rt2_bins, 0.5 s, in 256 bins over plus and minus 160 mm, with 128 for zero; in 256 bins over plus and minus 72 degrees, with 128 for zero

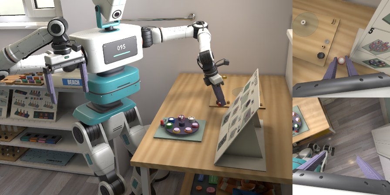R 262 -359 304, 0 0 -100, 0 -100 0, 128. L 467 358 72, 17 28 -94, 84 -54 0, 32. Base. Camera 1286 -889 748, -68 61 -40, 69 72 -7

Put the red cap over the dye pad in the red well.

0 128 128 128 128 128 128 0 124 36 128 128 128 105 210 128 128 128
